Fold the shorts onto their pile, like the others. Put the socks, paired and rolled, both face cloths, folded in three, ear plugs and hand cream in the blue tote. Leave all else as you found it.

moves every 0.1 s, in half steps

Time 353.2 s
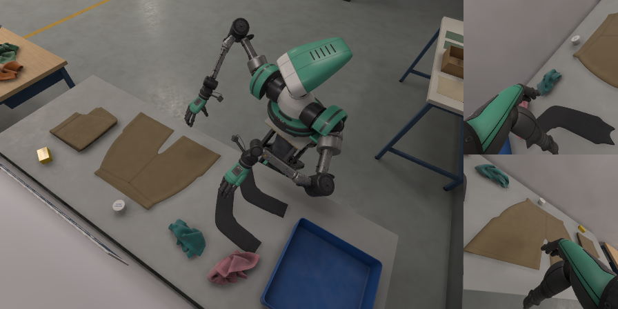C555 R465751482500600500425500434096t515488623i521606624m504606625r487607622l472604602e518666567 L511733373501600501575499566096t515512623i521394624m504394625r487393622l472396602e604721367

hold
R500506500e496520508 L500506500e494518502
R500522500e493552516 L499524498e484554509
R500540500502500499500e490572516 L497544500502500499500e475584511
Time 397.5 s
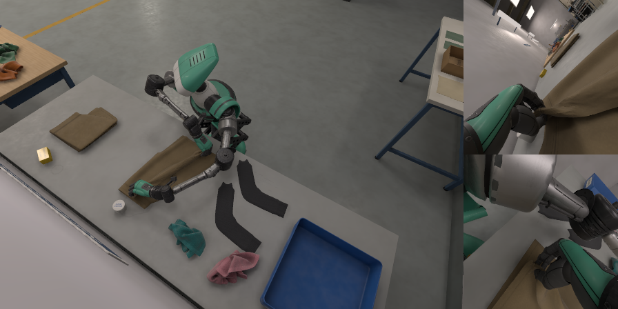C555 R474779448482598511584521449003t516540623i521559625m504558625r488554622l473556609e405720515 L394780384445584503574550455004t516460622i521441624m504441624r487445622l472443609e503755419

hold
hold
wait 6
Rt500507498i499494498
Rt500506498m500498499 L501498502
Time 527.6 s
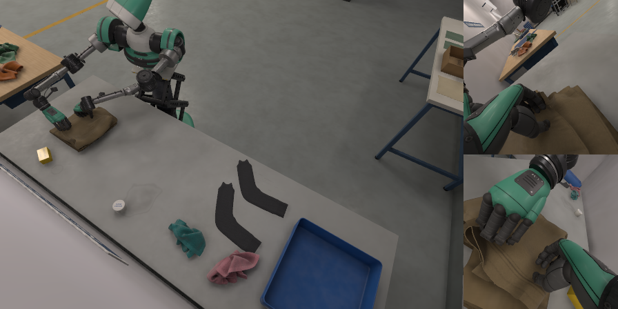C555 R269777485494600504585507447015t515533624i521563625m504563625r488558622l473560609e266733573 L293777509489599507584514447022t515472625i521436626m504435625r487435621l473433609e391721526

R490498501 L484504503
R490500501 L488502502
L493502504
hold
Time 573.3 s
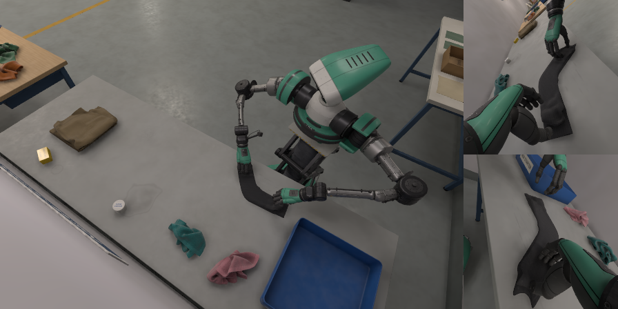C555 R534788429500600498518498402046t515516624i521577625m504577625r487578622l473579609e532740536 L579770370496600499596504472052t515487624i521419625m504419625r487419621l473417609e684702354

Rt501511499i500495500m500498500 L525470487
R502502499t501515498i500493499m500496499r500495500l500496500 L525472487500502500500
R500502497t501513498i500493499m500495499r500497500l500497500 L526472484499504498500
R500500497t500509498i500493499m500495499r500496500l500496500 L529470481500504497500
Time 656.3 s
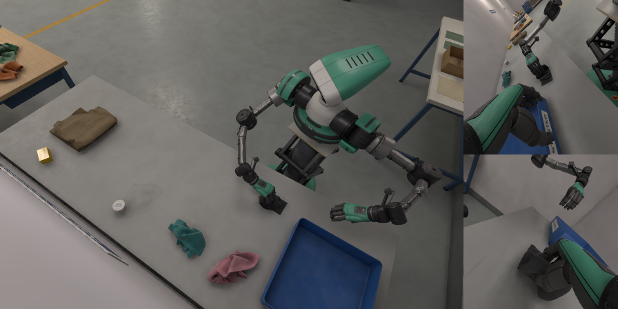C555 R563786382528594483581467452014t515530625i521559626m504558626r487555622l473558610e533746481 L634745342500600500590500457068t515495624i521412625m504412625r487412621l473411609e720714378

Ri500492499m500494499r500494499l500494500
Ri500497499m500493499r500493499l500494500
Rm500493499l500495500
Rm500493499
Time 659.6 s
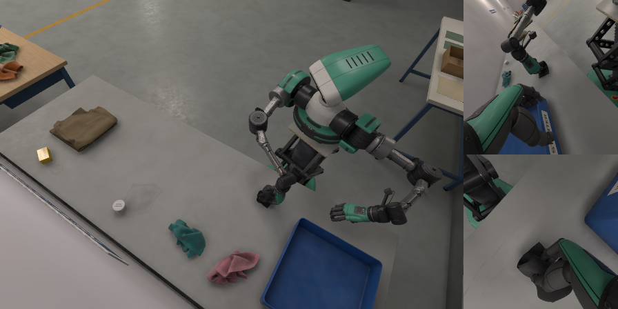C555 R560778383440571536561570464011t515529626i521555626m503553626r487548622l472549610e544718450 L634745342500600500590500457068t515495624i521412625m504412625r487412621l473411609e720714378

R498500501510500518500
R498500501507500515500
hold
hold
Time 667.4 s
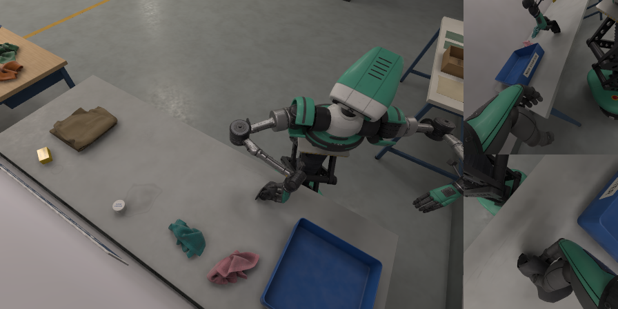C555 R563763380434565538556576467011t515529626i521555626m503553626r487548622l472549610e520709425 L733745361500600500595500530068t515495624i521412625m504412625r487412621l473411609e771714446

R519426479
R519426479
R522432476502500499500e517476462
R523442475e517474465
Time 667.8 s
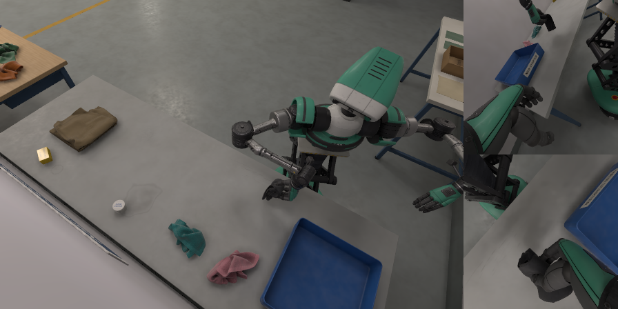C555 R567747375435567537558575467011t515529626i521555626m503553626r487548622l472549610e522705419 L733745361500600500595500530068t515495624i521412625m504412625r487412621l473411609e771714446

R524456472500500500500e519476466
R525468471e520472468
R530480467e523470465
R533486459e529472460
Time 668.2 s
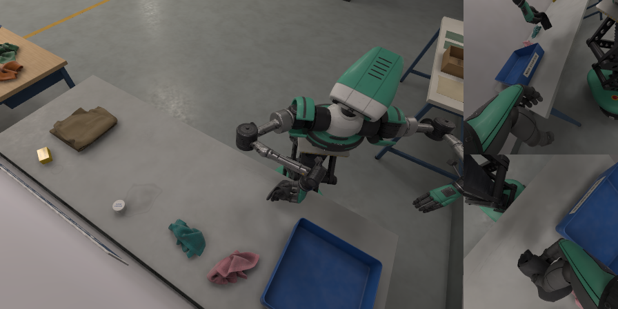C555 R573740369435567537558574467011t515529626i521555626m503553626r487548622l472549610e527699411 L733745361500600500595500530068t515495624i521412625m504412625r487412621l473411609e771714446

R540490451e536466456
R546492443e546472449
R551492433e554480444 Le500500503
R554494428e565486440
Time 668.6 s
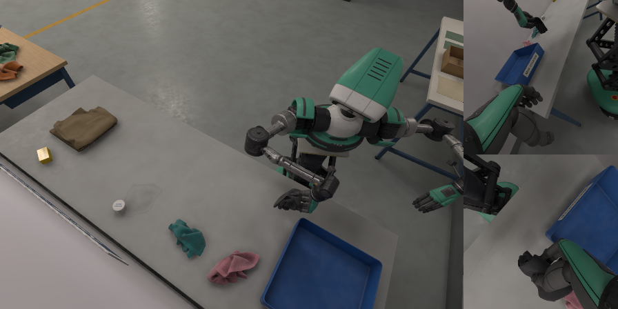C555 R582738356435566538558575467011t515529626i521555626m503553626r487548622l472549610e537694400 L733745361500600500595500530068t515495624i521412625m504412625r487412621l473411609e771714446

R557490425499500498500e570468449
R557496428e575478450
R557492428e579490451
R556498430e582496457
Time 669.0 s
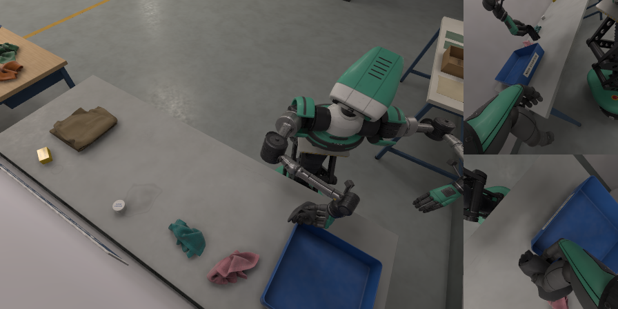C555 R595737341436567538558575467011t515529626i521555626m503553626r487548622l472549610e554689389 L733745361500600500595500530068t515495624i521412625m504412625r487412621l473411609e771714446

R551496436e578498466
R546496446
R538502458
R530500464
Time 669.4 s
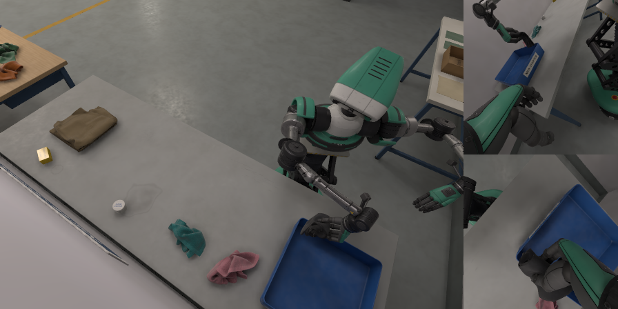C555 R605736328435566538558575467011t515529626i521555626m503553626r487548622l472549610e570690382 L733745361500600500595500530068t515495624i521412625m504412625r487412621l473411609e771714446

R524506472
R520516480
R518528485
R517540486
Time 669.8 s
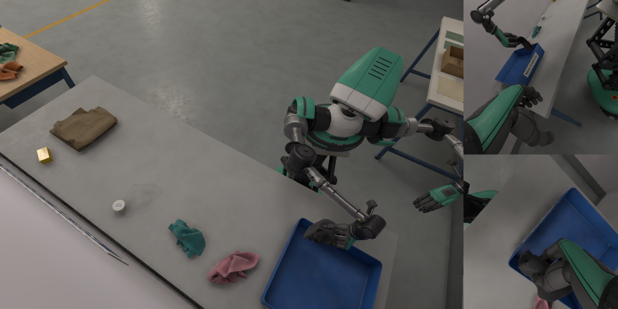C555 R609740323435567537558575467011t515529626i521555626m503553626r487548622l472549610e579692380 L733745361500600500595500530068t515495624i521412625m504412625r487412621l473411609e771714446

R514550486
R512556487
R512558490
R511558491
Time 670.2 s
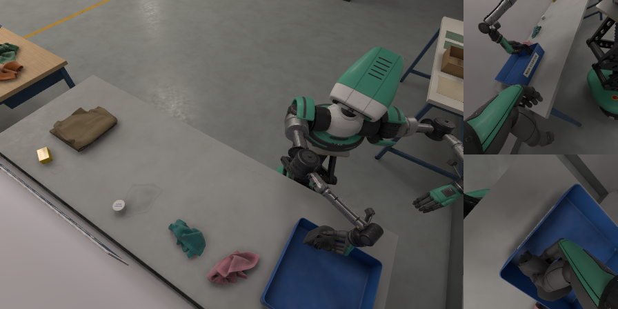C555 R612752321435566537558575467011t515529626i521555626m503553626r487548622l472549610e584698378 L733745361500600500595500530068t515495624i521412625m504412625r487412621l473411609e771714446

R506554495
R503550497
R496546501
R491544505
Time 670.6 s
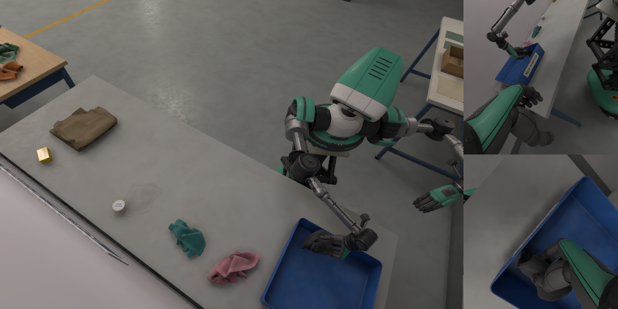C555 R613763320435566537558575467011t515529626i521555626m503553626r487548622l472549610e585704378 L733745361500600500595500530068t515495624i521412625m504412625r487412621l473411609e771714446

R482542510
R478542514
R473540515
R473536515
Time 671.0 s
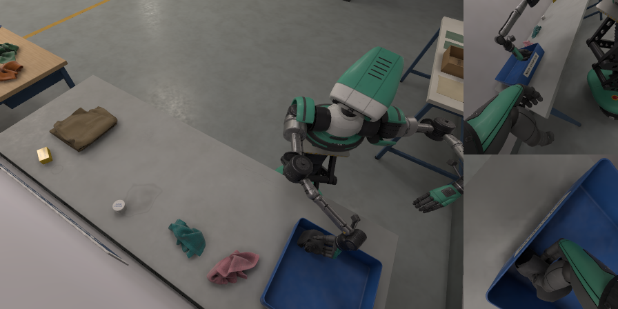C555 R609772323435567537558575467011t515529626i521555626m503553626r487548622l472549610e578708378 L733745361500600500595500530068t515495624i521412625m504412625r487412621l473411609e771714446

R476526512
R482518510e478500505
R491510508
R497502503
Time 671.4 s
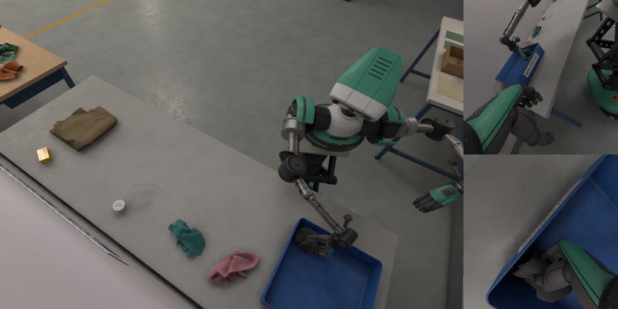C555 R605777325435567537558575467011t515529626i521555626m503553626r487548622l472549610e574709379 L733745361500600500595500530068t515495624i521412625m504412625r487412621l473411609e771714446

hold
hold
hold
hold
R506502495
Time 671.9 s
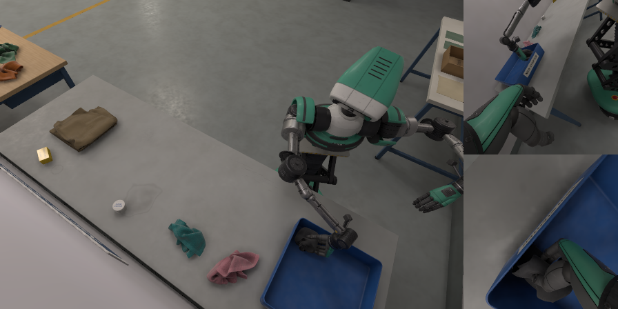C555 R605777325435567537558575467011t515529626i521555626m503553626r487548622l472549610e574709379 L733745361500600500595500530068t515495624i521412625m504412625r487412621l473411609e771714446

R514508491
R518510487501500502500
R520510486503500503500
R520510486
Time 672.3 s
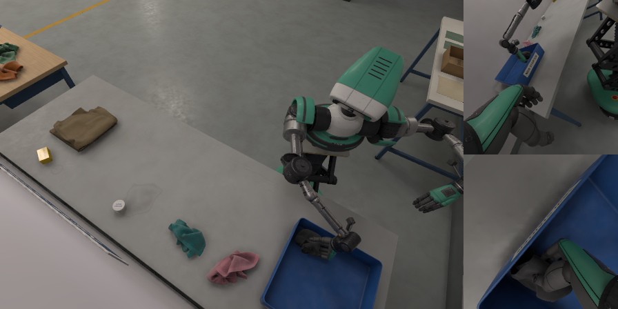C555 R608779322435566538557576468011t515529626i521555626m503553626r487548622l472549610e581711378 L733745361500600500595500530068t515495624i521412625m504412625r487412621l473411609e771714446

R517508489500500503500
R512504493500500500500t500514496i500495498m501497498r500502500l500503500
R509500495497500497500t500510498i500499499m501502499r500507500l500506500
R507498496495500494500t500504499i500506500m501508499r500510500l499512500
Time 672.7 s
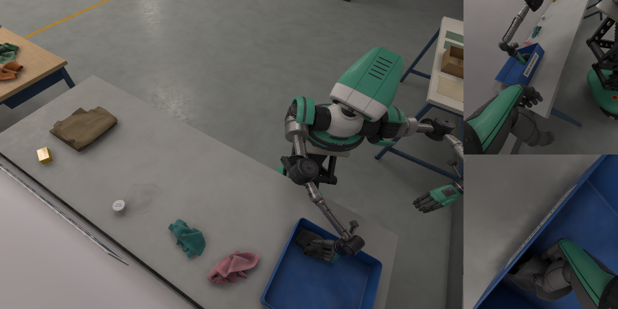C555 R611780320435566538557575467011t515529626i521556626m504555626r487550622l473552610e586712378 L733745361500600500595500530068t515495624i521412625m504412625r487412621l473411609e771714446

R506496498494500490500t500507499i500502500m500504499r501508500l500508500
R503498497493500488500t500501499i500506499m500508499r501511500l500509500
R502498499493500488500t500504498i500501499m500503499r500505500l500504500
R503498497494500487500t499497498i500506499m500508499r500508500l500507500
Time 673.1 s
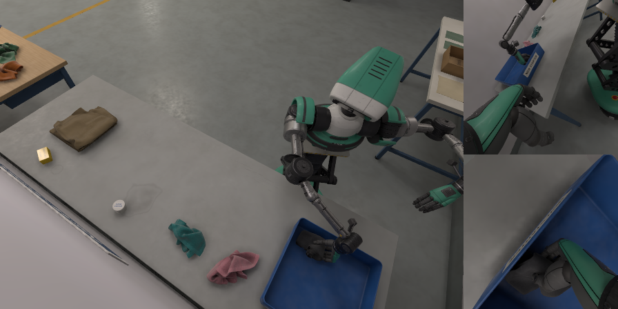C555 R612780320440573534563569464018t515531625i521564625m504564625r488563622l472563610e580712378 L733745361500600500595500530068t515495624i521412625m504412625r487412621l473411609e771714446

R503498497493500485500t500499499i500503499m500502500r500502500l500503500
R504498499491500486500t500492499i500508499m500505500r500507500l500508500
R503498497491500486500t500495500i500504500m500502500r500504500l500505500
R506498498490500482500t500491501i500507501m500507501r500509500l500509500
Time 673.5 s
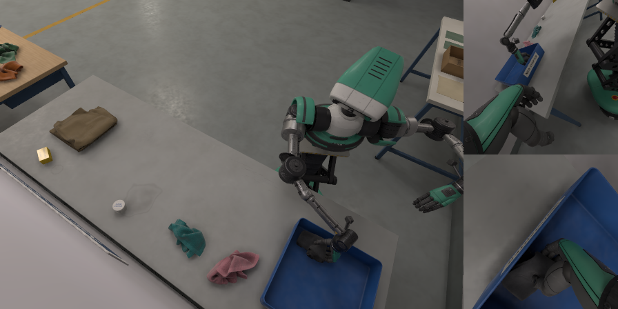C555 R614780319448580529570560460029t515525623i521571625m504569625r487569622l472571610e574712379 L733745361500600500595500530068t515495624i521412625m504412625r487412621l473411609e771714446

R506498498490502479500t500495501i500502501m500504500r500504500l500505500e459498511
R505496496488500476500t500493500i500505500m500507500r500507500l500507499
R505498496485500476500t500498500i500501500m500502500r500502500l500502499
R506498498485500476500t500495500i500505500m500505500r500505500l500505500
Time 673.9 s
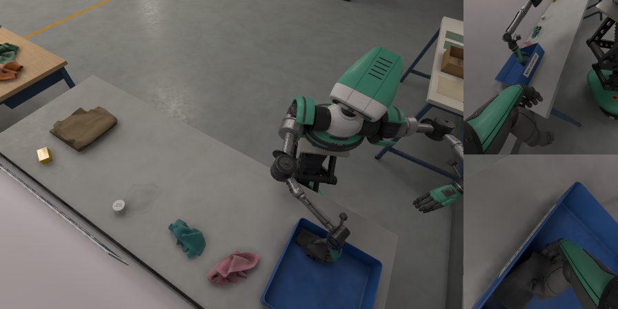C555 R615780318462590521578543455042t515518624i521575625m504576625r487576622l472578609e564712382 L733745361500600500595500530068t515495624i521412625m504412625r487412621l473411609e771714446

R506498498488500476500t500498500i500502500m500502500r500502500l500502500
R505498496490500479500t500495500i500505500m500505500r500505500l500504500
R503500497493500485500l500503500
hold
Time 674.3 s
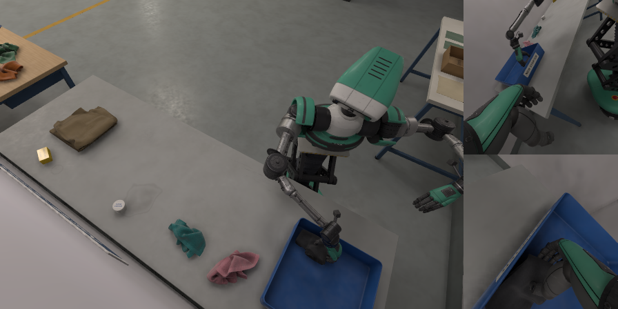C555 R617780317476596514583528452051t515514624i521580625m504580625r487581622l472582609e557715385 L733745361500600500595500530068t515495624i521412625m504412625r487412621l473411609e771714446

R500500500497500497500
hold
hold
hold
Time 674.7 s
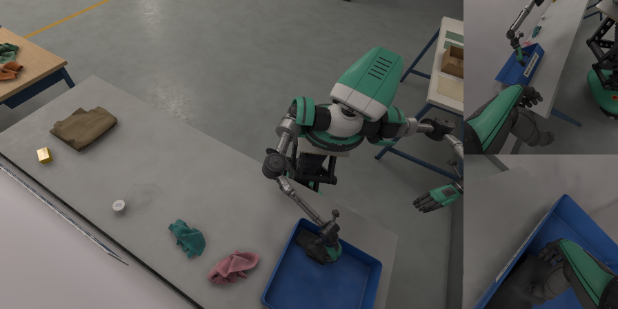C555 R617780317477597513584526452053t515513624i521581625m504581625r487581622l472583609e556715386 L733745361500600500595500530068t515495624i521412625m504412625r487412621l473411609e771714446

R498490501500500497500
R498478501498500494500t500499500i500501500m500501500r500501500l500501500
R498466501495500491500
R500460503494500490500t500499500i500501500m500501500r500501500
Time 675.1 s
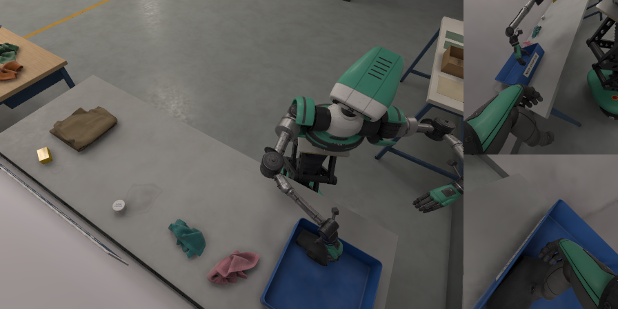C555 R617775317482598510585521452054t514512624i521581625m504582625r487582622l472584609e554715387 L733745361500600500595500530068t515495624i521412625m504412625r487412621l473411609e771714446

R497456503494500490500
R497454503495502491500t501498500i500502500m500501500r500501500l500501500e479482510
R495452497499506496500
R489450491503510503500t500498500i500502500m500502500r500502500l500502500
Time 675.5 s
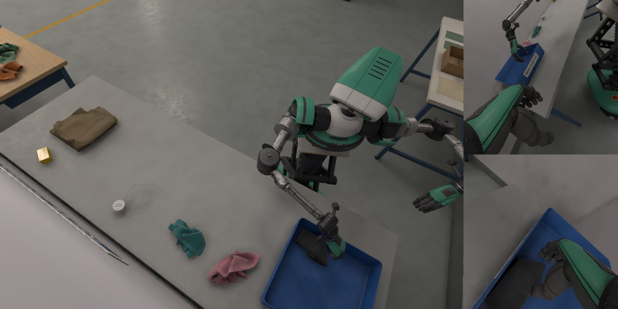C555 R616765316487599508584516448057t515511624i521583625m504583625r487583622l472586609e550711389 L733745361500600500595500530068t515495624i521412625m504412625r487412621l473411609e771714446

R484446484506512508500
R478442480506514508500t500498500i500501500m500502500r500502500
R475444477506514508500
R475448477505512509500t500498500i500502500m500502500r500502500l500501500
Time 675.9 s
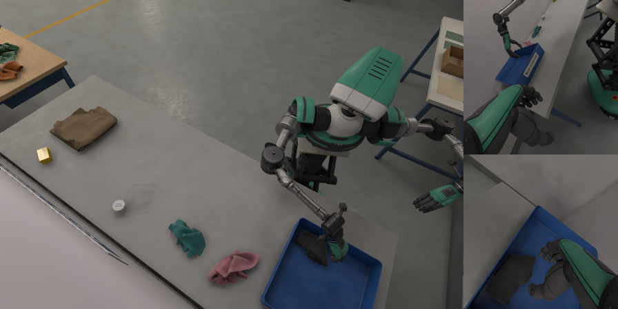C555 R611753312482597514578523441060t515509624i521584625m504585625r487585622l472587609e553705387 L733745361500600500595500530068t515495624i521412625m504412625r487412621l473411609e771714446

R478458480504510507500m500501500
R484468484501508504500
R491484492501504502500
R497494497
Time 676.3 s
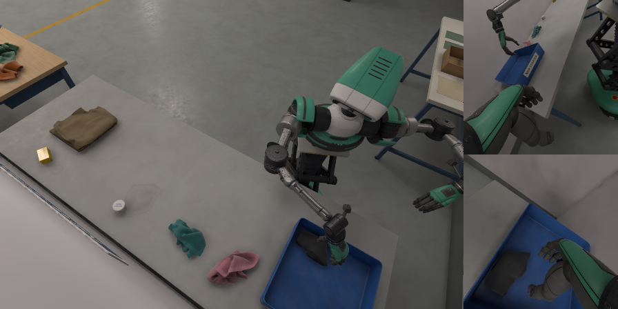C555 R608747309481597517574526438062t515508624i521586625m504585625r487586622l472588609e556702386 L733745361500600500595500530068t515495624i521412625m504412625r487412621l473411609e771714446

hold
hold
R504506505498498501500t500503500i500497500m500498500r500497500l500498500
R508516509500496500500t500505500i500498500m500499500r500495500l500495500e496500501
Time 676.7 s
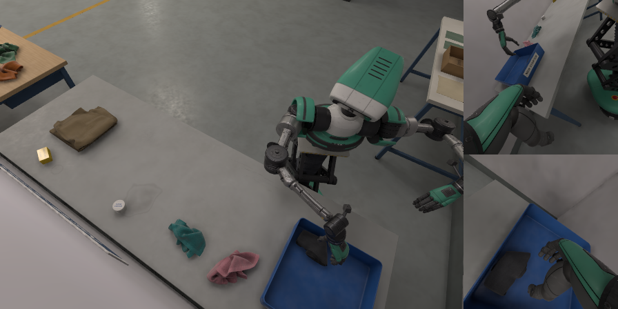C555 R609748309480597516575526439060t515509624i521584625m504585625r487585622l472586609e556702385 L733745361500600500595500530068t515495624i521412625m504412625r487412621l473411609e771714446

R510524512500494500500t500503500m500498500r500498500l500498500
R512526514500494500500t500505500i500495500m500495500r500495500l500495500
R513530515499494498500t500504500
R511532517499494498500t500504500i500495500m500495500r500495500l500495500
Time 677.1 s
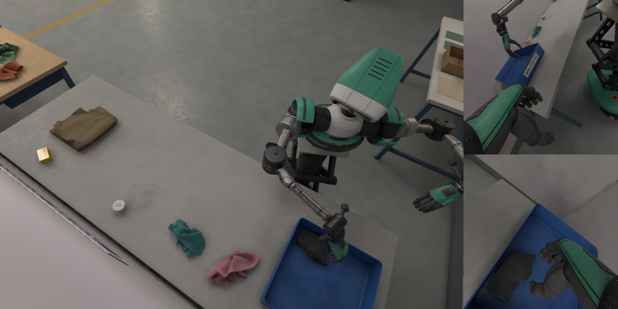C555 R612755312480597515578525442050t515515624i521579625m504580625r487579622l472581609e554704386 L733745361500600500595500530068t515495624i521412625m504412625r487412621l473411609e771714446

R511534517500494500500t500504500i500495500m500495500r500496500l500497500
R514536517500492500500t500502500i500498500m500499500r500495500l500496500
R516538516499492498500t500507499i500496499m500498499r500496500l500496500
R512540514499494498500t500503500i500496500m500495500r500496500l500496500
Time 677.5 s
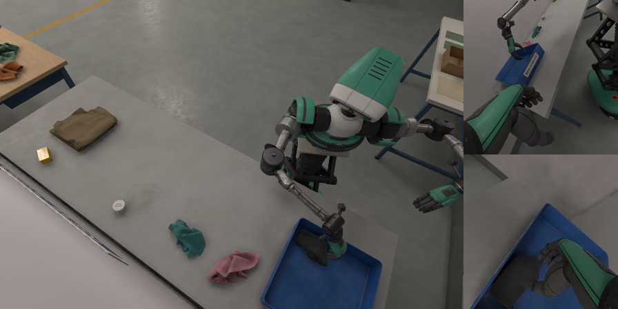C555 R615763316479597513581524446041t515520624i521575625m504576625r487574622l472576609e553708387 L733745361500600500595500530068t515495624i521412625m504412625r487412621l473411609e771714446

R509538511500496500500t500504500i500496500m500495500r500496500l500496500
R508538509500496500500t500503500i500496500m500496500r500495500l500495500
R506536508t500503500i500495500m500495500r500496500e500510503
R504536505t500503500m500495500r500497500l500497500e501510502
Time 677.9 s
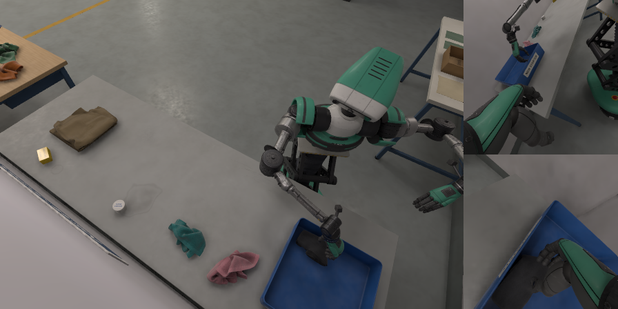C555 R616771318479597513582525448031t515523624i521569625m504570625r487568622l472571609e553711387 L733745361500600500595500530068t515495624i521412625m504412625r487412621l473411609e771714446

R501534502t500503500i500496500m500496500l500498500e501512502
R500540503t500503500i500497500m500497500r500498500l500498500e500518500
R498538501t500501500i500501500m500501500e500518503
R497538500t500503500i500498500m500499500r500498500l500498500e503516500
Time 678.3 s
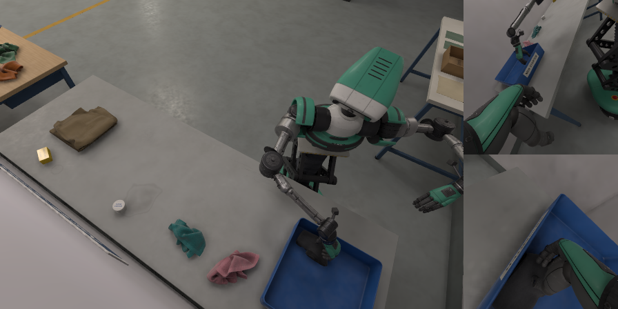C555 R616779318479597513582525448026t515526624i521567625m504567625r487566622l472568609e553714387 L733745361500600500595500530068t515495624i521412625m504412625r487412621l473411609e771714446

R499528498t500501500m500498500
R497522503i500499500m500499500r500496500l500496500
R495508504t500506499i500498500m500499500r500495500l500495500
R490504506t500508498i500497499m500498499
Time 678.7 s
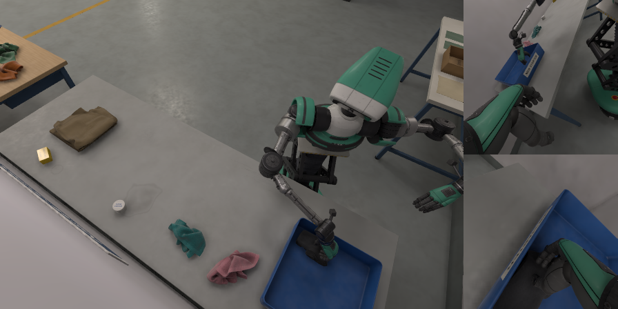C555 R615783319479597513582524448020t516530624i521564625m504565625r487562622l472564609e553716387 L733745361500600500595500530068t515495624i521412625m504412625r487412621l473411609e771714446

R484502509
R479500512t500505499i500497499m500498500l500499500
R476500515r500499500
R472500516l500499500
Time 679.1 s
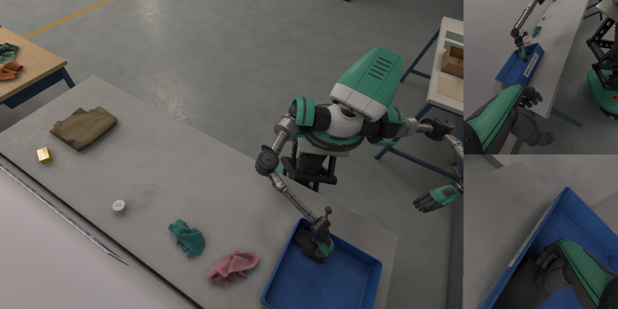C555 R611783321479597512582524448012t516535623i521561624m504563625r487560622l472562609e549716390 L733745361500600500595500530068t515495624i521412625m504412625r487412621l473411609e771714446

R470500517m500499500r500498500l500498500
R470500517t500499500
R472500516t500498501i500500501
R473500515t500497501i500501501
